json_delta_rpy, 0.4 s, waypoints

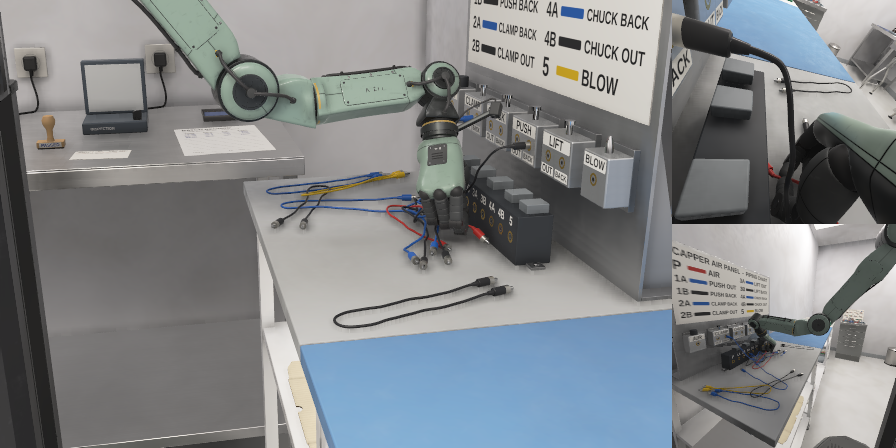R 671 -45 13, 26 4 -97, -45 -88 -15, 0, tips 22 47 128, 25 61 130, 9 52 79, -14 50 71. Base. Camera 219 -1326 477, 17 93 -32, 98 -18 -1

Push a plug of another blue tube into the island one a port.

{"arm": {"position": {"x": -33.6, "y": -0.6, "z": 26.2}, "rotation": {"roll": -2.7, "pitch": -0.5, "yaw": 2.8}, "thumb": {"thumb_x": 1.5, "thumb_y": 8.7, "thumb_z": -4.2}, "index": {"index_x": 1.6, "index_y": -7.9, "index_z": -4.5}, "middle": {"middle_x": 0.0, "middle_y": 1.0, "middle_z": -3.0}, "ring": {"ring_x": 0.0, "ring_y": 2.7, "ring_z": -3.7}}}
